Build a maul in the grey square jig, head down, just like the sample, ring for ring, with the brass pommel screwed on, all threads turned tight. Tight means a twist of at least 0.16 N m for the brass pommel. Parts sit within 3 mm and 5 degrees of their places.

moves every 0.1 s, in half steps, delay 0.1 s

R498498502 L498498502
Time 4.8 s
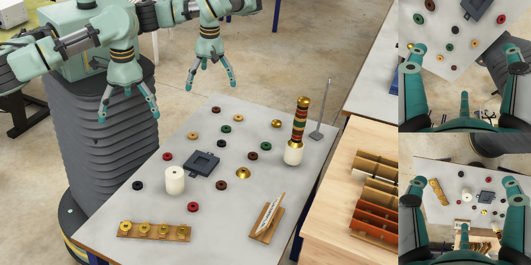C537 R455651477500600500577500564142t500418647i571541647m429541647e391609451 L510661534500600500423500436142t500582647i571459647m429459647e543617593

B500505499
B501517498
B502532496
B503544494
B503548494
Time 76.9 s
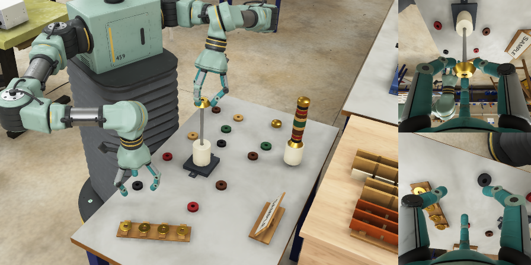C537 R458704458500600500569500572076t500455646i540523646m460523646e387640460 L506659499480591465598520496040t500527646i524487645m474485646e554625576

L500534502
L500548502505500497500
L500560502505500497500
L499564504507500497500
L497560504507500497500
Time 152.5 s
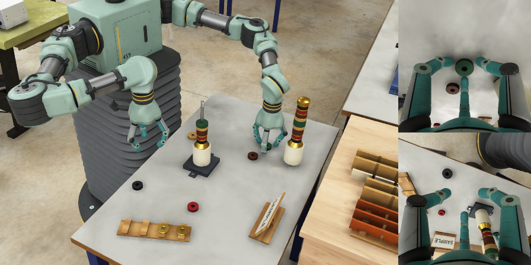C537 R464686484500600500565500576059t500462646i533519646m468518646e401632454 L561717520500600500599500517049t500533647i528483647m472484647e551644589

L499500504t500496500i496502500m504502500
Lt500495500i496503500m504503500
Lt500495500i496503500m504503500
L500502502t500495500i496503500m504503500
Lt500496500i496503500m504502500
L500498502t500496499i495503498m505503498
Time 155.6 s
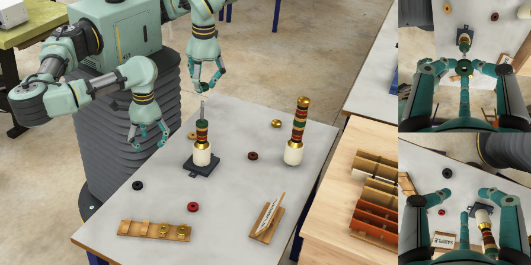C537 R464686484500600500565500576059t500462646i533519646m468518646e401632454 L505644496500600500599500517031t500523646i521488646m480489646e521597564

hold
hold
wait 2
L501498506
hold
L501498506
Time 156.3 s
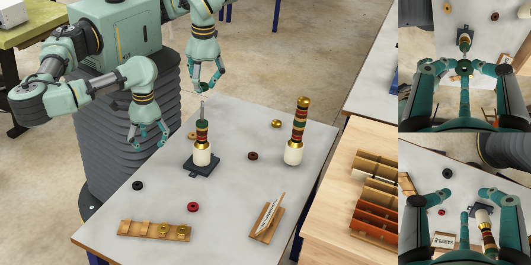C537 R464686484500600500565500576059t500462646i533519646m468518646e401632454 L505644497500600500599500517031t500523646i521488646m480489646e521597564

hold
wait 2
L501514504
L501530504
L501544504
L499546504
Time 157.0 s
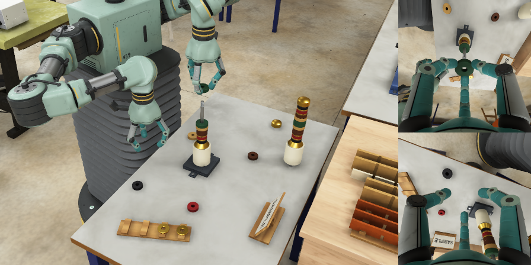C537 R464686484500600500565500576059t500462646i533519646m468518646e401632454 L505647497500600500599500517031t500523646i521488646m480489646e523600564

L499540504
L497530504
L499522504
L499520504
L499524504
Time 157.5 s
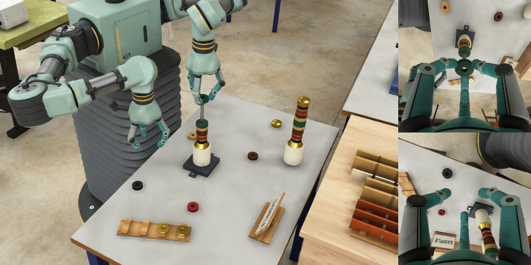C537 R464686484500600500565500576059t500462646i533519646m468518646e401632454 L505655497500600500599500517031t500523646i521488646m480489646e526605564

L499534504
L499550504
L499566504e516552493
L499572504e516560491
L499566504
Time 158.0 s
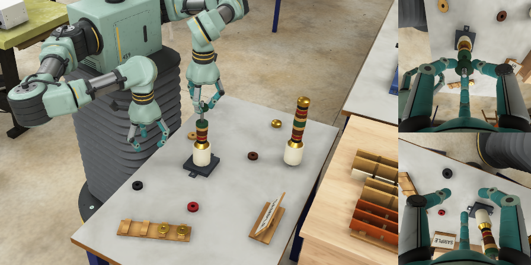C537 R464686484500600500565500576059t500462646i533519646m468518646e401632454 L505666497500600500599500517031t500523646i521488646m480489646e529613563

L499544504
hold
hold
hold
hold
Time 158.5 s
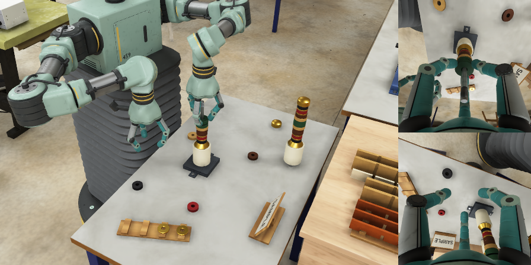C537 R464686484500600500565500576059t500462646i533519646m468518646e401632454 L505673497500600500599500517031t500523646i521488646m480489646e530617563

Lt500494498i492504497m508505497
R501498504500502500500 L499494504t500499500i499500500m501500500
R506496513 L499478504t500502500i501499500m499499500
R513498525500500500500 L501454504t500503500i502499500m498499500
R527504548 L509422506t500504500i503499500m497499500
R542514567 L519400508t500508500i507496500m492496500
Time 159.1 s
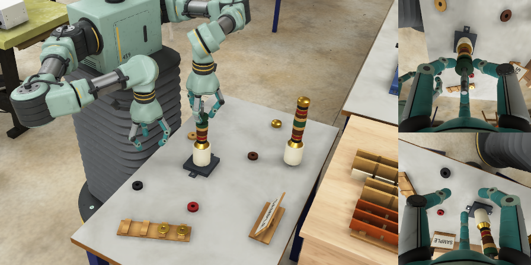C537 R466687488500600500565500576059t500462646i533519646m468518646e405632454 L505667497500600500599500517037t500527646i524487646m477487646e529613564

R554524586 L535404511t500509500i508495500m491495500
R563532596 L550428516
R566538601 L568472519
R568540601 L579510522
R566542601 L587552523m500499500
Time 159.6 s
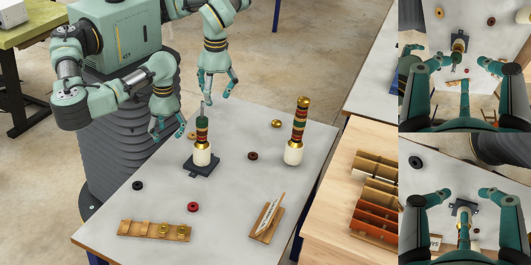C537 R479694507500600500565500576059t500462646i533519646m468518646e429639459 L516655500500600500599500517056t500536646i531482646m468483646e531605568

R563544602 L589584524
R562548600 L583606523
R560552597 L577616521
R556556588 L567622521
R548556577 L562624518
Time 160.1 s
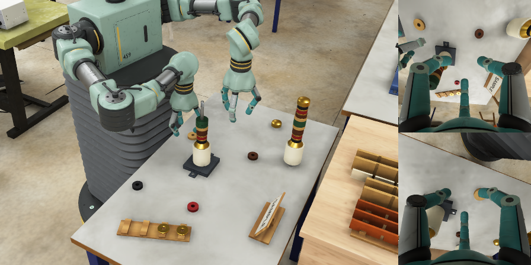C537 R492705527499600500565500576059t500462646i533519646m468518646e451648471 L534677504499600500599501517056t500536646i532482646m469482646e540619574

R532552553 L556628517
R517544530 L552628514
R504526511 L546626513
R499512504 L538618512
L529594510
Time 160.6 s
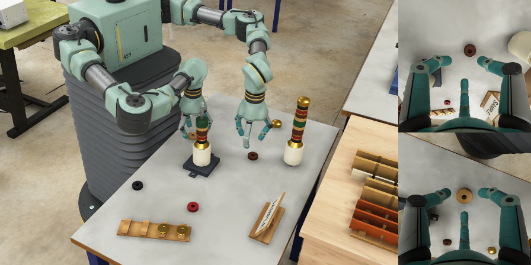C537 R497713534500600500565500576059t500462646i533519646m468518646e457655477 L546704506499600500599501517056t500536646i532482646m469482646e544636576

L517568505
L507536504
hold
hold
hold
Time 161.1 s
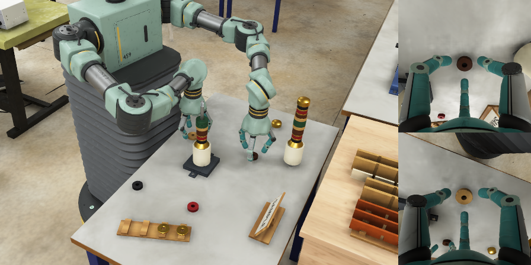C537 R497714534500600500565500576059t500462646i533519646m468518646e457655477 L548714507500600500599500517056t500536646i532482646m469482646e544642577

hold
hold
R498498500 L496496501
L496496499
R498498500
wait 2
R498504500t500503500i497498500m503499500 L498502502t500497500i497501500m503502500
R498510500t500504500i496498500m504498500 L498508502t500496500i496502500m504502500
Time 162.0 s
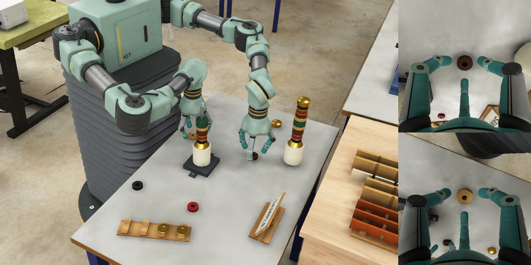C537 R497714534500600500565500576059t500462646i533519646m468518646e457655477 L548714507500600500599500517056t500536646i532482646m469482646e544642576

R498516500t500504500 L498516502m504502500
R498520502i497498500 L500520502t500500501i499500500m501501500
R498514502t500510497i487493496m512493496 L500516502t500494499i492505498m508505498
Rt500503499i496498499m504498499 Lt500499500i499501500m501501500
Rt500509497i489494496m512493496 Lt500494498i493504498m507504498
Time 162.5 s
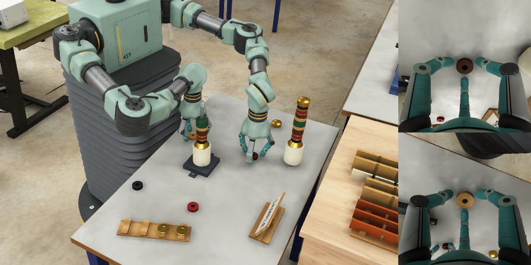C537 R497717534500600500565500576041t500471645i524514645m476514645e456657477 L548717507500600500599500517043t500530646i526485645m475485646e543644576

Rt500495502i506503502m495503502 Lt500502501i502499501m497498501
hold
Ri508505503m492505503
Rt500503501i499499502m501499502 Li502499501
R500500502i497498501m503498501
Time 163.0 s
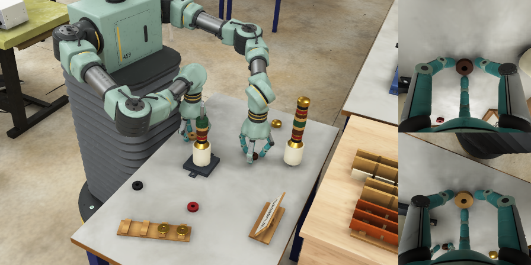C537 R497717534500600500565500576048t500468646i528516646m473516646e456657477 L548717507500600500599500517045t500531647i526485646m473485646e543644576

R500502502t500505500i495497500
Rt500505500i494497500m505497500
Rt500505499i493496498m507496498
Rt500513495i483491492m517490492
R498498500t500514494i482490491m518490491
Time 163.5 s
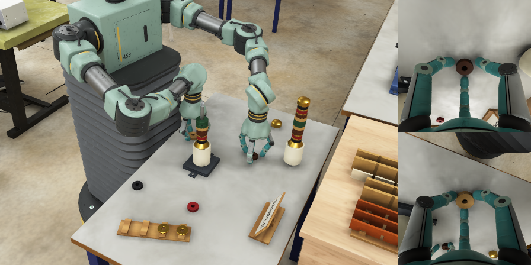C537 R497717534500600500565500576034t500475646i522512647m478512647e456657477 L548717507500600500599500517046t500531647i527485647m473484646e543644576

R498480500t500512495i485492493m515492493
R499456496i484492493m516491493
R501422486t500513495i483491492m517491492
R503396476
R507378465
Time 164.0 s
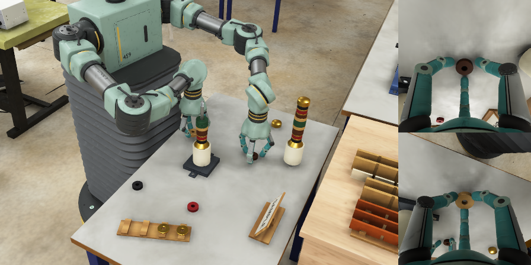C537 R497710532500600500565500576031t500477646i521512646m479512646e456650475 L548717507500600500599500517046t500531647i527485647m473484646e543644576

R508370459
R509368453t500512495i484491493m516490493
R510368449
R509370445
R510372441t500511496i485492493m515491493
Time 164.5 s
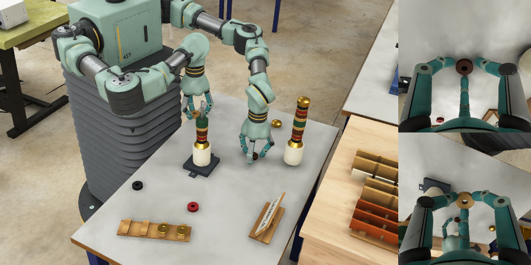C537 R499682522500600500565500576031t500477646i521512646m479512646e452630471 L548717507500600500599500517046t500531647i527485647m473484646e543644576

R512374437
R513376435t500510496i486493494m513492494
R514380429i487493494
R514386427t500509497i488493495m512493495
R514400429i488494495
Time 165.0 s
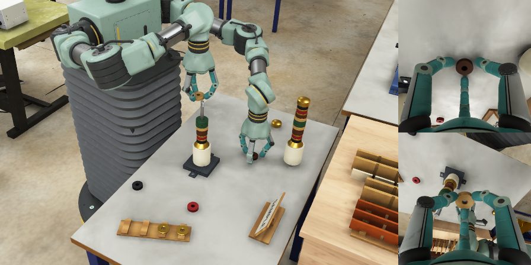C537 R502656508500600501565500576032t500477646i521512646m479512646e444610470 L548717507500600500599500517046t500531647i527485647m473484646e543644576

R512420437498500500500m511493495
R509452455t500509497i489494496
R503478472t500508497i490495496m510494496
R500496488
Rt500507497i491495496m509495496
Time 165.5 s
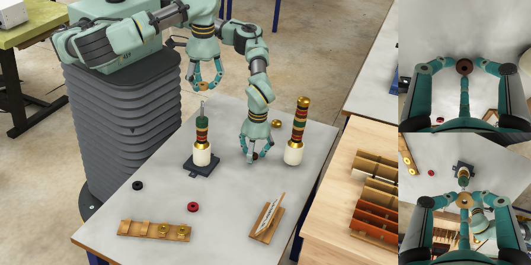C537 R504644497500600500565500576032t500476646i521512646m479511646e441602472 L548717507500600500599500517046t500531647i527485647m473484646e543644576

R500498500i491495497
R500498502t500506497i492496497m508495496
hold
Rt500507497i490495496m509494496
Rt500509497i488494495m511493495
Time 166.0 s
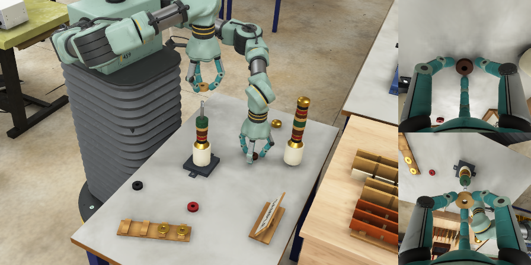C537 R505644496500600500565500576032t500476646i521512646m479512646e441602472 L548717507500600500599500517046t500531647i527485647m473484646e543644576

Rt500511496i486492494m514492494
Ri485492493m515491493
hold
R497498504i486492494m513492494
Rt500510496i487493494
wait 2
R499514504i488493495m512493495
R497530504
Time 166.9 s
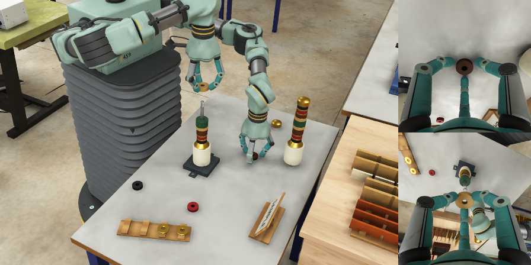C537 R504644497500600500565500576032t500476646i521512646m479511646e441602472 L548717507500600500599500517046t500531647i527485647m473484646e543644576

R497544504
R497546504
R500540502
R500530502
R498522502
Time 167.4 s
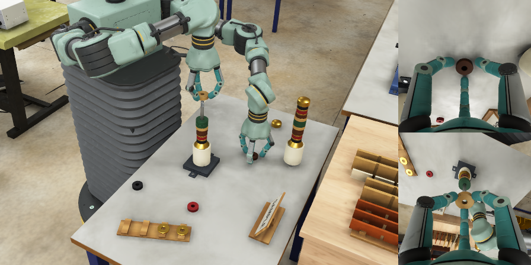C537 R504653497500600500565500576032t500476646i521512646m479512646e441609469 L548717507500600500599500517046t500531647i527485647m473484646e543644576

R497520504
R497524504
R498528502
R498540502
R500554502
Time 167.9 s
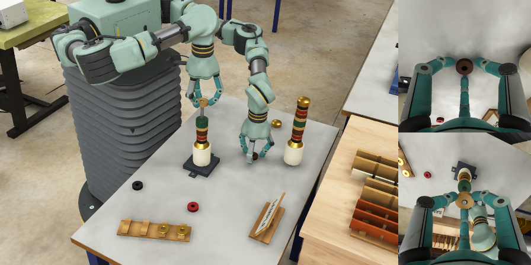C537 R504659497500600500565500576032t500476646i521512646m479512646e441613468 L548717507500600500599500517046t500531647i527485647m473484646e543644576

R500560502
R500556502
R498536502
R497516504
hold
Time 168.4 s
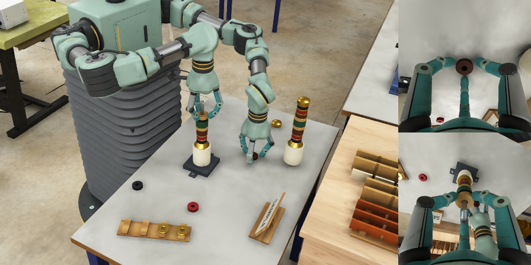C537 R504670497500600500565500576032t500476646i521512646m479512646e442620466 L548717506500600500599500517046t500531647i527485647m473484646e543644576

hold
hold
R500498502t500505499i494497498m506496498 L499498504t500495500i496502500m504502500
R500496502t500501500i499500500m501500500 L499500504
R500484502t500498500i501501500m499501500 Lt500495500i496502500m504502500
R498470502t500497500i502501500m498501500 L499500504t500495500i496502500m504502500
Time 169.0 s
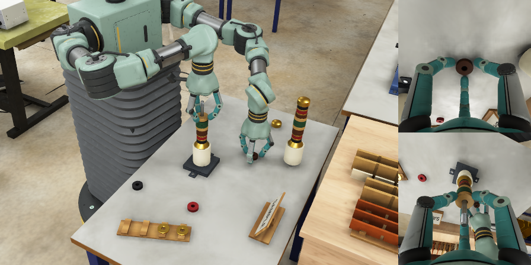C537 R504670497500600500565500576034t500476646i522512647m478512647e442620466 L548717507500600500599500517039t500527647i524486646m476486646e544644576

R489464492500504500500t500496499i503502499m497502499 Li496502500m504502500
R478466479500510500500t500492500i507504500m493504500 L499498504t500499500i499500500m500501500
R458474453500520500500t500492500i508505500m492505500 L497488504t500490496i488507495m511507495
R443482430500528500500 L494472501t500484493i481511490m519511490
R431496407500534500500t500496500 L484446499t500483492i480512489m520512489
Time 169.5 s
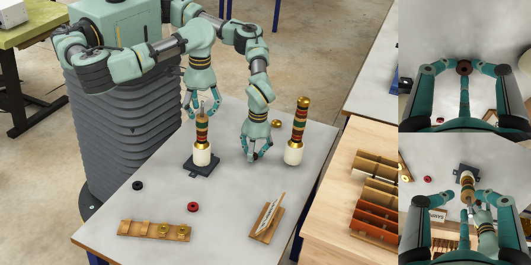C537 R500664492500600500570500572051t500467646i529516646m471516646e435616464 L548717507500600500599500517030t500522646i520488646m480489646e544644576

R429512394500536500500 L473424495t500485494i482511491m518510491
R434530389500538500500 L460404494t500486494i483510492m517509492
R443544387500538500500 L453390491t500487494i484510492m516509492
R453556389500540500500 L445382489e487438485
R460564392498540502500 L443380489t500488495i485509493m515509493
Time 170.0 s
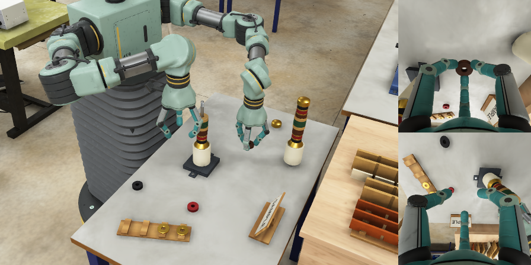C537 R487669469500600501587499550056t500464646i531518646m469518646e416622457 L541699505500600500599500517028t500521646i519488646m481489645e543631576

R468574396498540502500 L441382490t500489495m514508493
R473580399498538502500 L437382490i486509493
R479586402498538500500 L435384489m514508494
R482590407498538500500 L433386489
R487596410498540500500 L429388488
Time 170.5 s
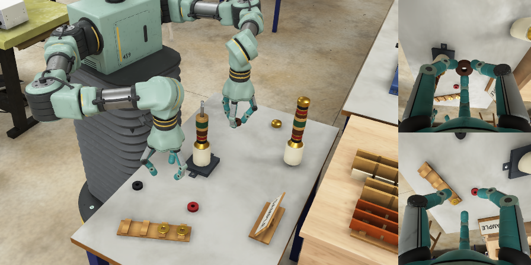C537 R480686446500600500597500523056t500464646i531518646m469518646e410632455 L528674502500600500599500517029t500521646i520488646m481489645e538616572

R492598415498540500500 L429390488
R497594424498536500500 L425392485
R500586437498532500500 L423398485500500500500t500490496i487508494m513508494
R502568460498522500500 L427414486
R502548478498514498500 L435432489
